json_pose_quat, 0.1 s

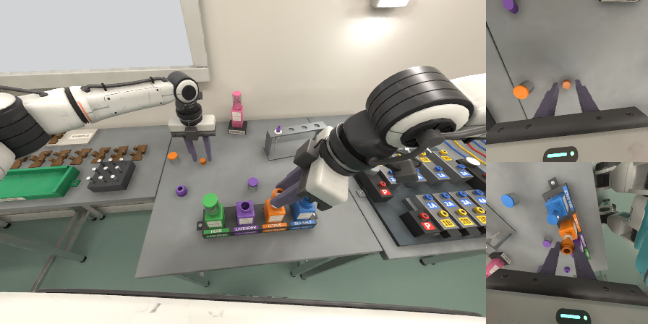R 335 -73 150, 13 33 -93, -93 37 0, 32. L 542 169 32, 0 0 -100, 9 -100 0, 42. Base. Camera 147 3 485, 64 3 -77, 4 -100 0
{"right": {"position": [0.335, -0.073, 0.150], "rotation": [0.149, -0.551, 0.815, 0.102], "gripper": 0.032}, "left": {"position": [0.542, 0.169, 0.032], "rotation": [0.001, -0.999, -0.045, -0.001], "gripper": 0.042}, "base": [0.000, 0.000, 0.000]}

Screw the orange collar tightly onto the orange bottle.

{"right": {"position": [0.334, -0.073, 0.136], "gripper": 0.018}, "left": {"position": [0.542, 0.168, 0.016], "rotation": [0.001, -0.999, -0.045, -0.002]}}
